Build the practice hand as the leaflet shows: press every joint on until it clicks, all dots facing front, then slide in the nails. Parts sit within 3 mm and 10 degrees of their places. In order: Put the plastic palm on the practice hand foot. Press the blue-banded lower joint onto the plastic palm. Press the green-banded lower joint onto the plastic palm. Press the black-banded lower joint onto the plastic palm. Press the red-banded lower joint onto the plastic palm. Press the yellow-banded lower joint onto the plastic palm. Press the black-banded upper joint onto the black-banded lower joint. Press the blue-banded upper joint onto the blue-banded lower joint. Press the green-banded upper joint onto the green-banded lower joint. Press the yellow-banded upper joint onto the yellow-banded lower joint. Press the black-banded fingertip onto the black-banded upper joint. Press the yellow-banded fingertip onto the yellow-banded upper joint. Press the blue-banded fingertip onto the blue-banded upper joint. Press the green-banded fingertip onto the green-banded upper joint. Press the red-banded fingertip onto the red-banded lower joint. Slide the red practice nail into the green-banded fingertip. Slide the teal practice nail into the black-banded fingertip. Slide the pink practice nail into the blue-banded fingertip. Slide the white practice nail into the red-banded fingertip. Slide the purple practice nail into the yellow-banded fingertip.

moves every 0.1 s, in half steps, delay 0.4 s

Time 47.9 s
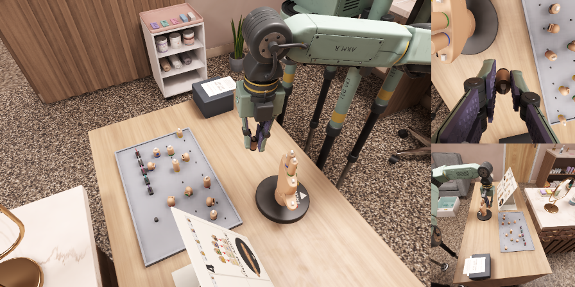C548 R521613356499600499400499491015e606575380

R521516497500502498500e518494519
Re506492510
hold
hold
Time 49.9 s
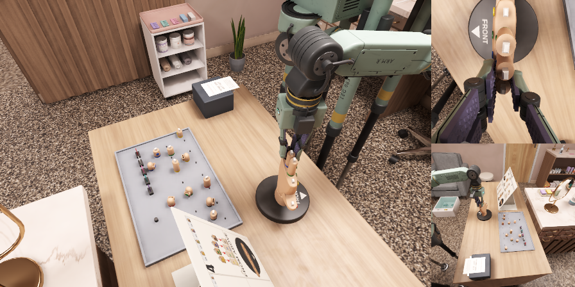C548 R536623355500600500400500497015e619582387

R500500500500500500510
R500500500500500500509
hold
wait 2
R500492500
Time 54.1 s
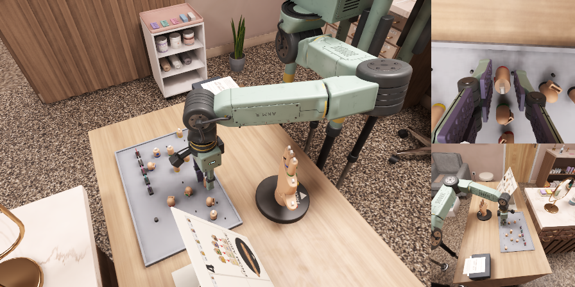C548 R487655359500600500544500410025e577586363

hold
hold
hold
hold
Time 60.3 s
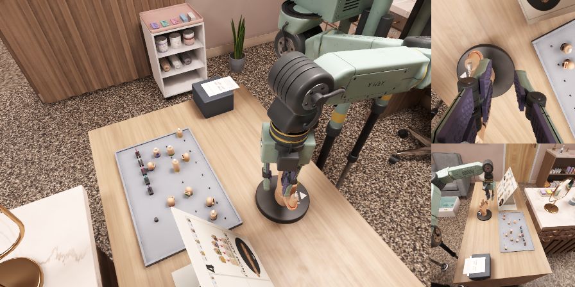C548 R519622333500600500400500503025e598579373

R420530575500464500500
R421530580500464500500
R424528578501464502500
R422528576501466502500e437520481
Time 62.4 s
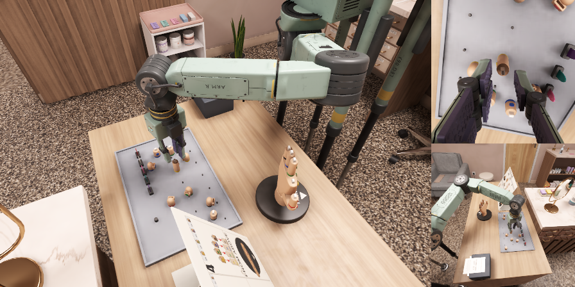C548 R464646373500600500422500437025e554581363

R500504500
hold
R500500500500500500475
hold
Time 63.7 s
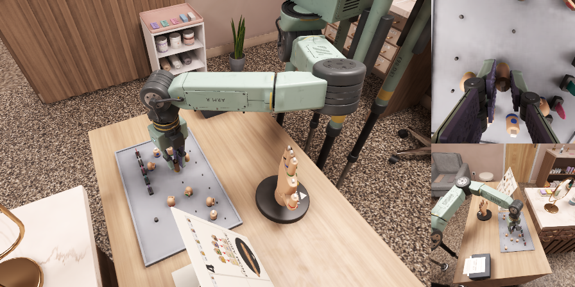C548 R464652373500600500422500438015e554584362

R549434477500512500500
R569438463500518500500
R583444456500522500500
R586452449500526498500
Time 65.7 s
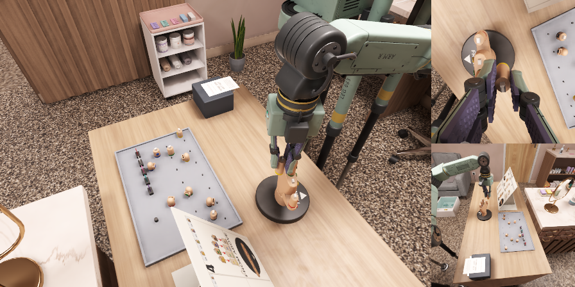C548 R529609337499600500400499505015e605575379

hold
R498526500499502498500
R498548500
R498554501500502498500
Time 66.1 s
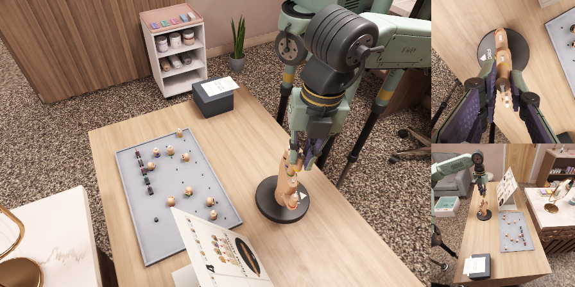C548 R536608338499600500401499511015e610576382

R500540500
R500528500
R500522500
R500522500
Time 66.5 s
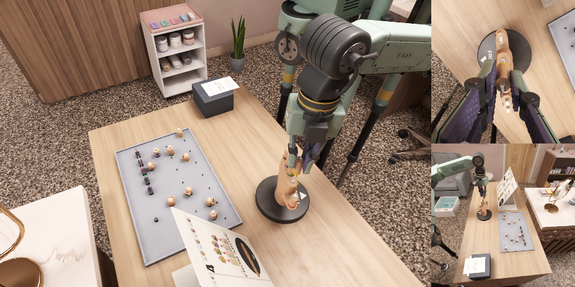C548 R536614338500600500401500512015e611579382

R500526500
R500526500
R500520500
R500508500
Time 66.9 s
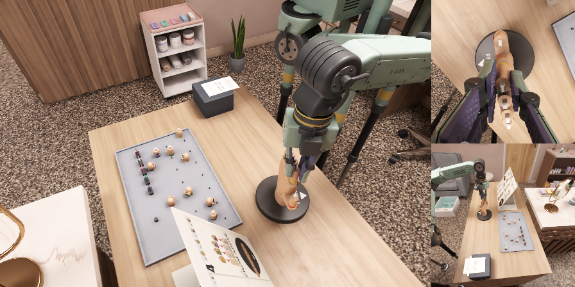C548 R536619338500600500401500512015e612581381

R500498500
R500496500
hold
hold
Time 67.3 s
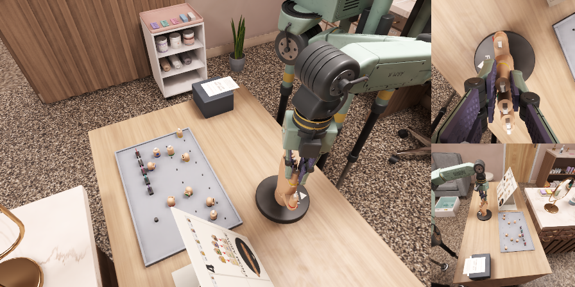C548 R536621338500600499401500512015e612582381

R500498500
R500500500500500500510
hold
hold
hold
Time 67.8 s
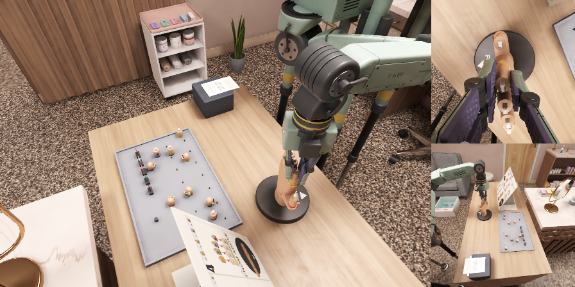C548 R536621338500600500401500512015e612582381

hold
R500494500
R500484500
R500470500
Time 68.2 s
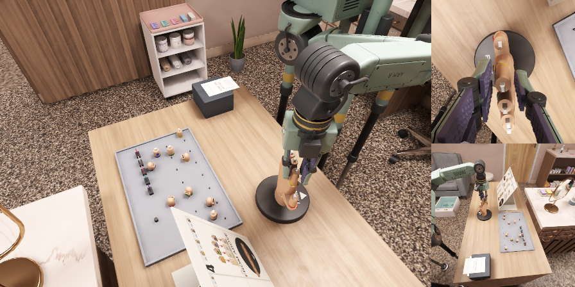C548 R536621338500600500401500512025e612582381

R498460500
R488452499
R473454500
R443474497500498500500
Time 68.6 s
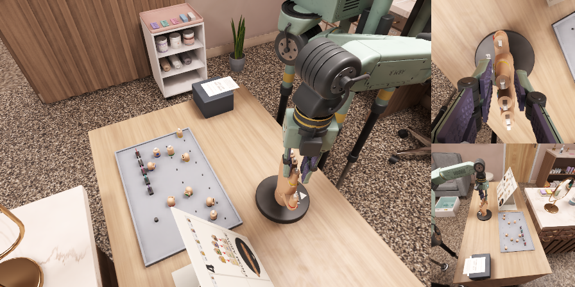C548 R536618338500600500401500512025e612580381

R419502495500496500500
R403524493500496500500
R399536492498494500500e426498464
R403546493e428504466
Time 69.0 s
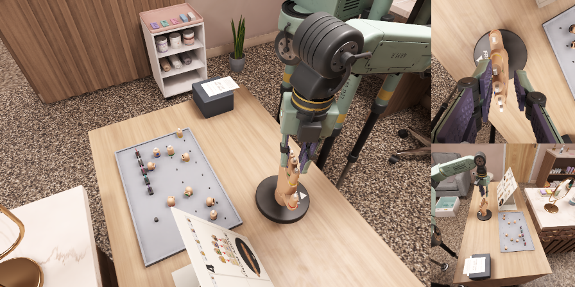C548 R530609338500600500401500511025e606576379

R405554492500496500500
R413566493500496502500
R423574494500496502500
R439582496498496501500
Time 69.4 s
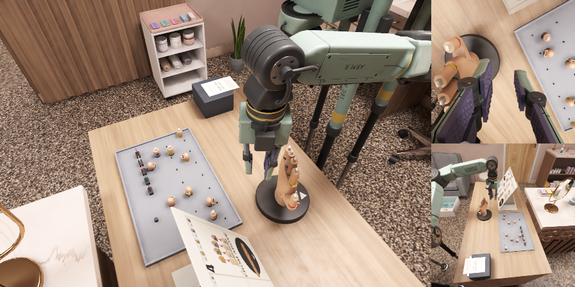C548 R511616336501600500400501508025e591575371

R454588495
R474578498
R490558500
R498532501
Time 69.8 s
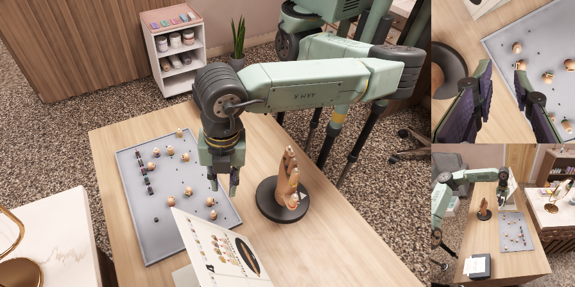C548 R494630335501600500400501505025e578581365

hold
hold
hold
R500532500502510500500
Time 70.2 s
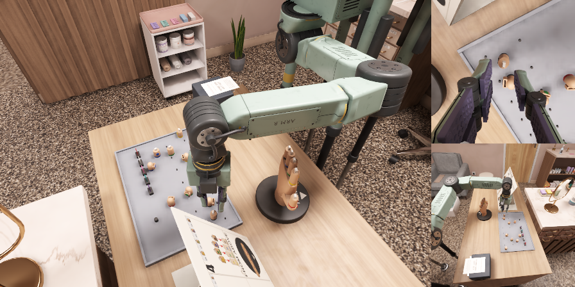C548 R491642335501600500400501505025e576587363

R500560500501518502500
R500564500502516500500
R500542500500506500500
R500526500
R500516500
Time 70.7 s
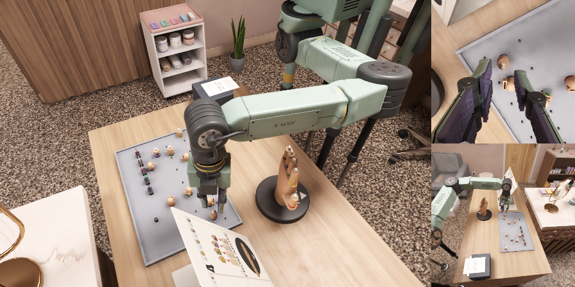C548 R491647335500600500400500509025e577591362

hold
R500502500
R500500500500500500475
hold
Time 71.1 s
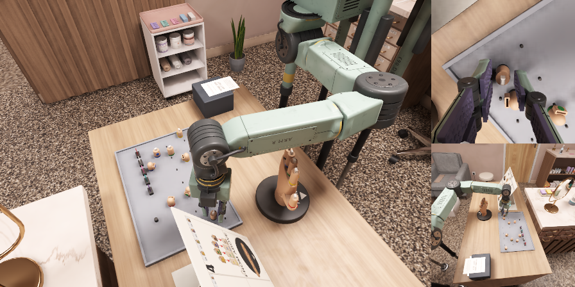C548 R491655335500600500401500514025e577594362

hold
hold
hold
hold
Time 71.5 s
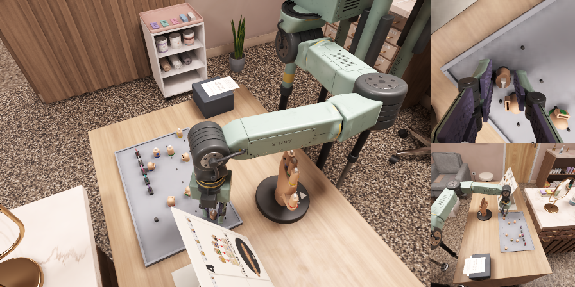C548 R491656335500600501401500514019e577594362

hold
hold
R502484500
R503464503
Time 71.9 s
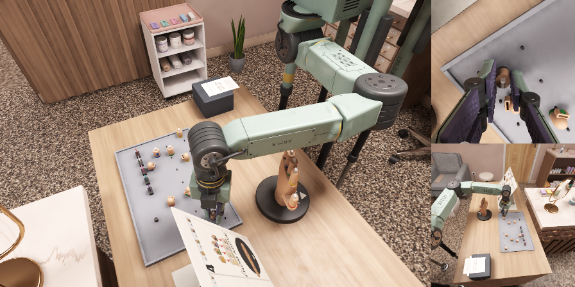C548 R491656335500600500401500514015e577594362

R515438508
R530420513500498500500
R548412522500496500500
R561420529502494500500
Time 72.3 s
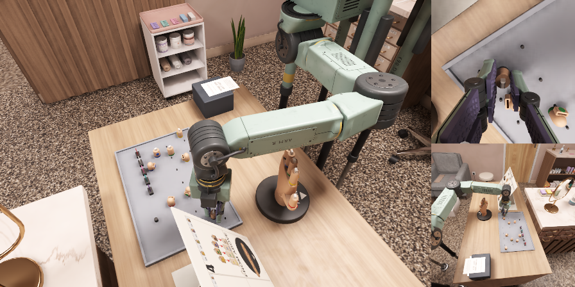C548 R491652335500600500401500514015e577593362

R570426533502494500500
R576428535502492499500
R578432535502492499500
R578434535502492499500
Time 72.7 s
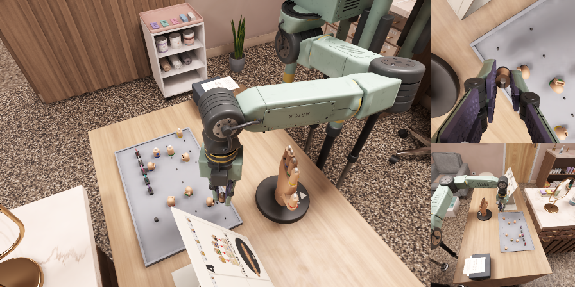C548 R498638338499600500401500512015e583586365

R578434535500492498500
R578432535500492498500
R576434535502494499500e556472550
R570440533502494499500
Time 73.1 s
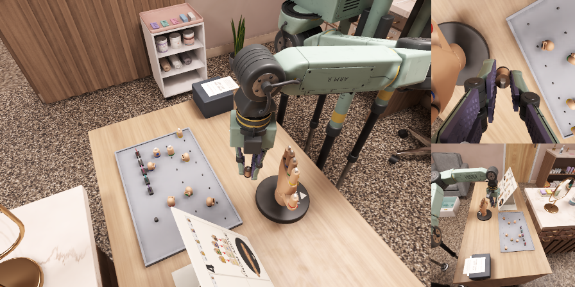C548 R515621346499600500400499506015e600578375

R557458528
R542476520502496500500
R522492510
hold
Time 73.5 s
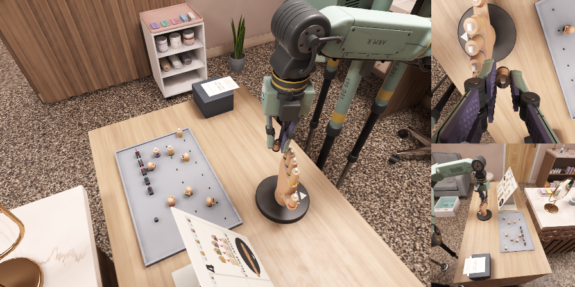C548 R531608353500600500400500501015e612572385

R500500500500500498500
hold
R500504500
R500520498
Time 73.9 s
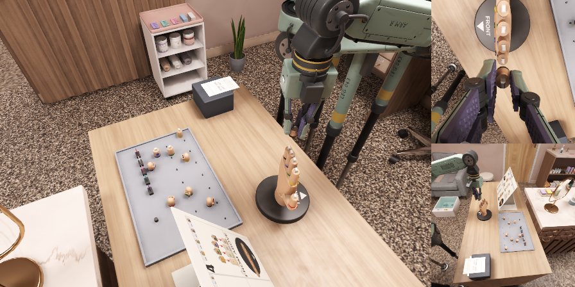C548 R536605356499600500400499499015e616572389

R500536498498502500500
R500540500
R500536500
R500528500
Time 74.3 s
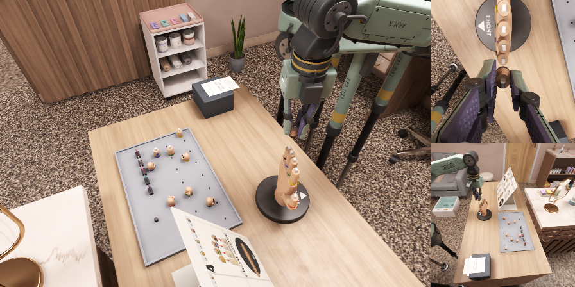C548 R536606356500600500400500499015e616573388

R500524500
R500522500
R502524500e503504503
R500526500
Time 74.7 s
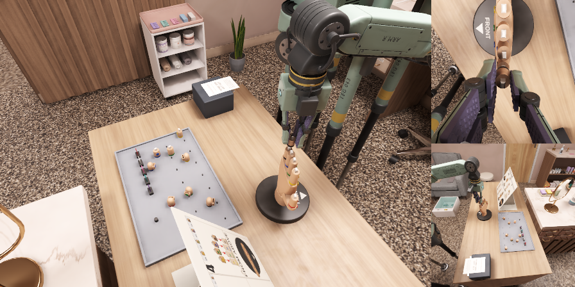C548 R536613356500600500400500500015e617576388

hold
R500506500
R500496500
R500494500
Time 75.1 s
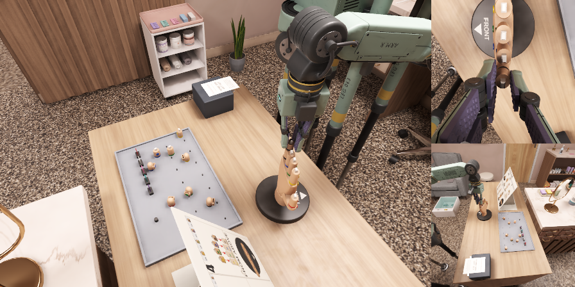C548 R536617356500600499400500500015e618577388

hold
hold
R500498500
R500500500500500500510
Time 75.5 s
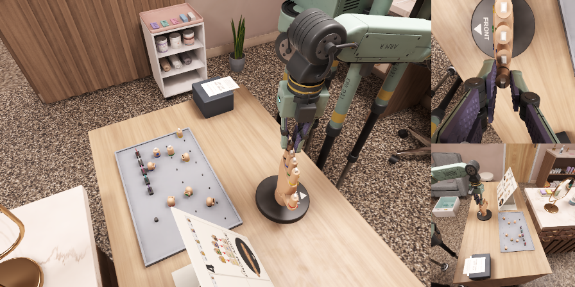C548 R536616356500600500400500500015e618577388

hold
hold
hold
hold
R502494500
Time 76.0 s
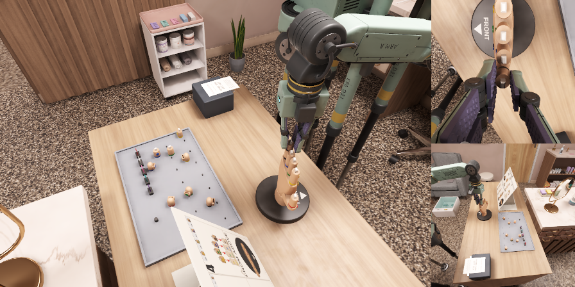C548 R536616356500600500400500500019e618577388

R500488500
R500478500
R498470501
R484464506500492500500
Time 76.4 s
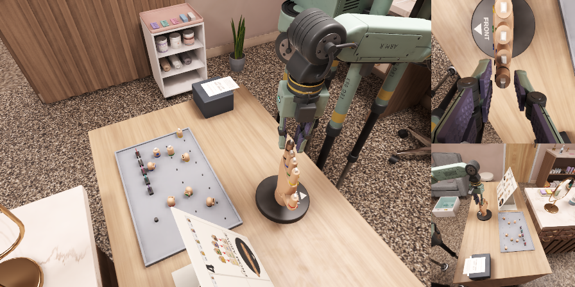C548 R536616356500600500400500500025e618577388

R462464513500480500500e468474486
R433484523500464500500e452482468
R410510532500448500500e437490456
R398526537500436500500e429494452
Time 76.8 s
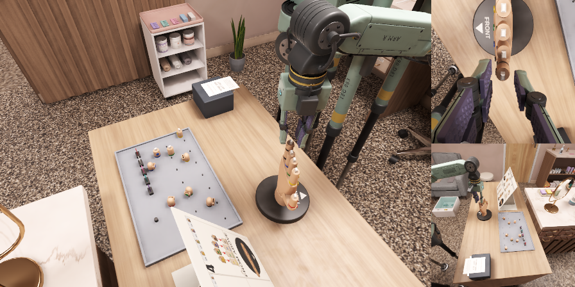C548 R536611356500600500400500500025e617576388

R396530539500430500500e421500450
R398530537500428500500e419502454
R397532537500424502500e410510454
R397532537500422502500e409498466
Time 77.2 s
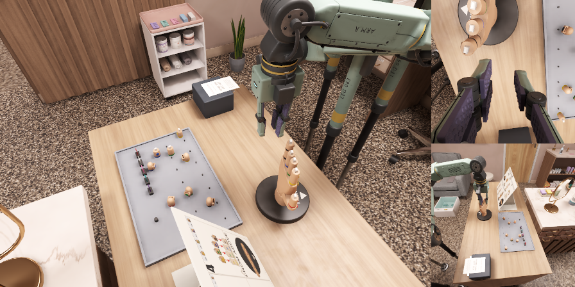C548 R518610362501600499406501465025e604571380

R397532537500420502500e407498469
R398530537500420502500e405500475
R394532538500420502500e398520471
R397532537500422502500e399514482
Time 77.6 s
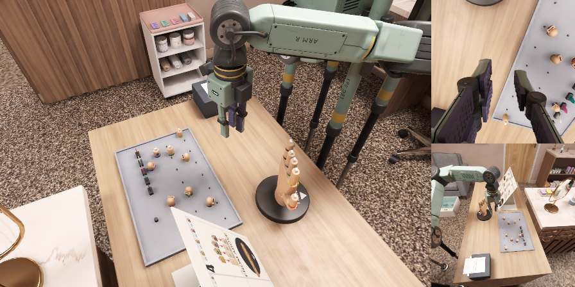C548 R497617370501600500437501422025e586571371

R397532537500424502500e396516487
R399534535500430502500e397520494
R401544536500434502500e401518501
R408556531500444502500e410514507
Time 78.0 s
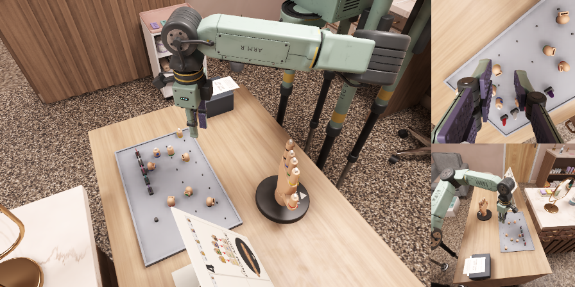C548 R476623378501600500488500401025e564573366

R421564528500454502500
R446562518500470502500
R471554509500484502500
R489532502
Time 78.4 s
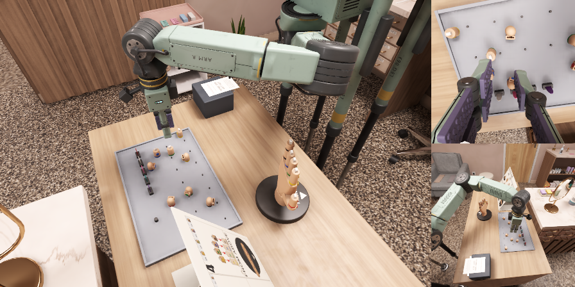C548 R456632385502600500533500406025e544576366

hold
hold
hold
hold
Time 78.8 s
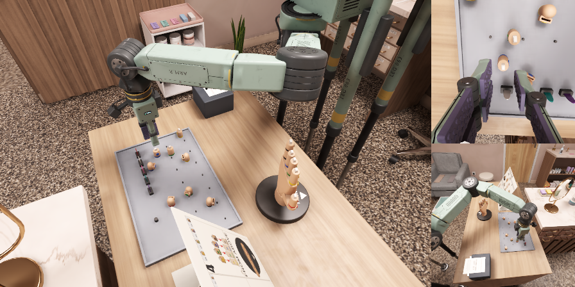C548 R448643388501600500547500412025e536579366

R500530498500496502500
R499558496500492502500
R499564496
R499544498
R502526500
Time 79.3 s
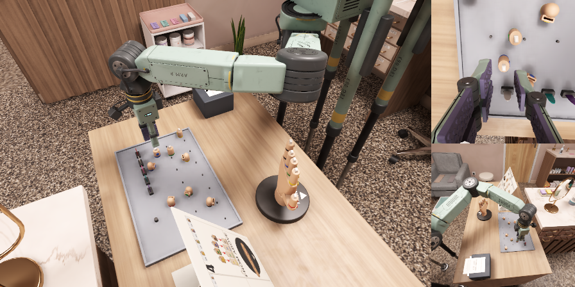C548 R448643388500600500546500411025e536580366

R500514500
R500506500
hold
hold
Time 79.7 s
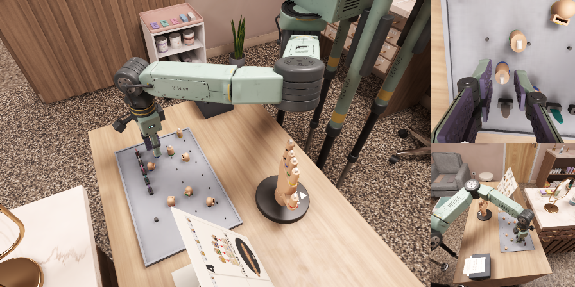C548 R448654387500600500550500413025e536585365

R500500500500500500475
hold
hold
hold
hold
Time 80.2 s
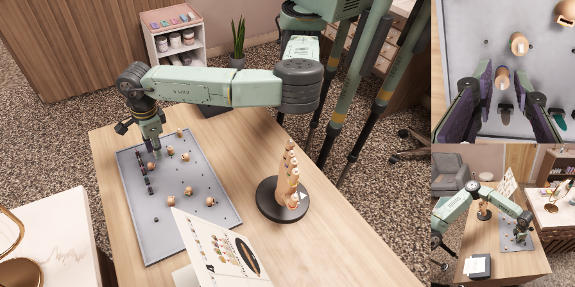C548 R448655387500600500549500413025e536585365

hold
hold
hold
hold
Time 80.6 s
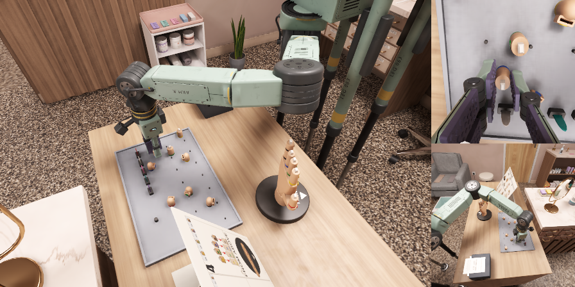C548 R448655387500600500549500413016e536585365

hold
R502482500
R507462498500498500500
R528440488500492500500
R553432476500486500500
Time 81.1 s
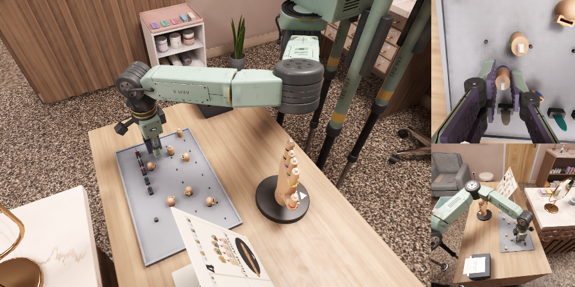C548 R448655387500600500549500413015e536585365

R576436467500480500500
R589444464500476500500e593490491
R592450460500472498500e595508490
R594452459500470498500e595502498
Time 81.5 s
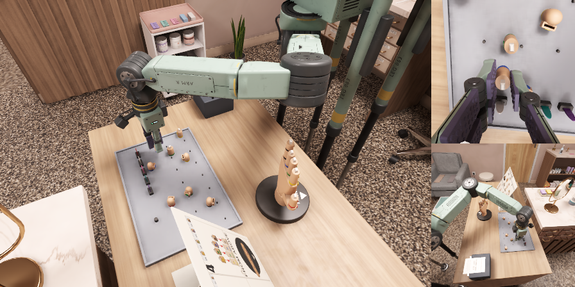C548 R454645385499600500554500416015e542579365

R594452459500468498500
R596450459500466498500
R592450460502466499500
R594450459502466499500
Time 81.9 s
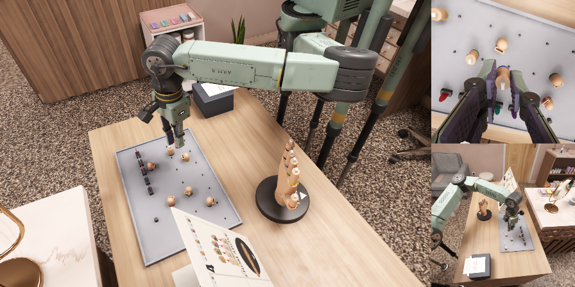C548 R472634377499600499569500427015e562578364

R594452459500466498500
R594452459500466498500
R594450459500466498500
R592450460500468498500e570500533
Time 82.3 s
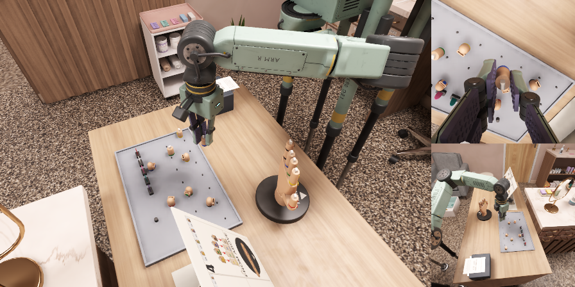C548 R492623369499600500584501446015e582573369

R592452458500468498500e564506532
R592452458500470498500
R594452459500472498500
R587454461500476500500e546506530
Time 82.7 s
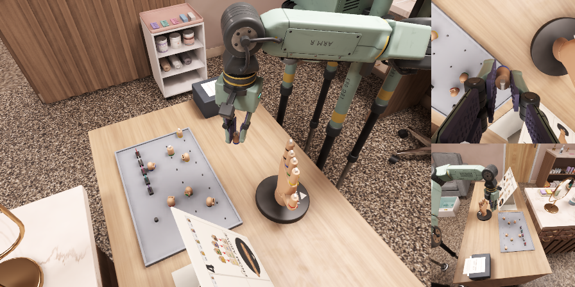C548 R511613361499600499595501467015e599571377

R571472470500480500500e535514519
R548490479500488498500
R526498488500494498500
hold
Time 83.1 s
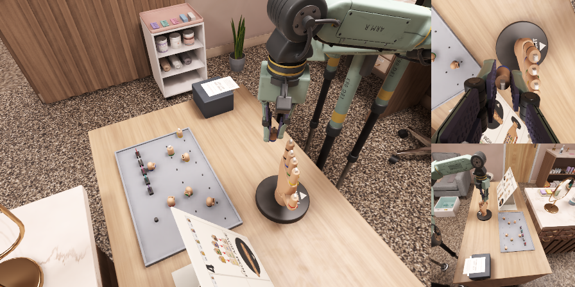C548 R530603353499600500599501487015e610571384

hold
hold
R498520501498496500500
R498538501499492498500
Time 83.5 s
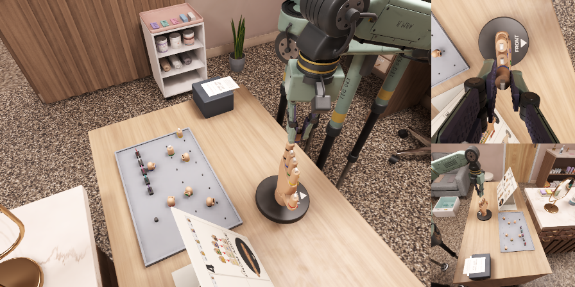C548 R537602350499600500600501493015e613573386

R500542500
R500536500
R500528500500498502500
R500524500
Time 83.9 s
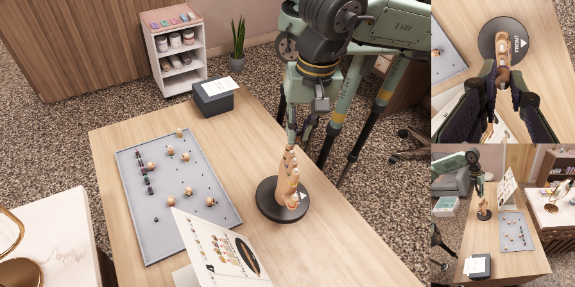C548 R536605350500600499600500495015e614574386

R500522500
R502526500
R502526499
R500520498
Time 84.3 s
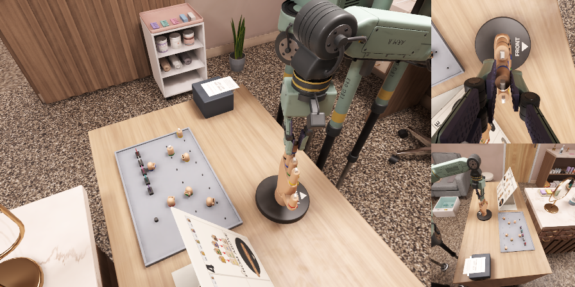C548 R536611350500600499600500497015e615577386

R500508500
R500498500
R500496500
hold
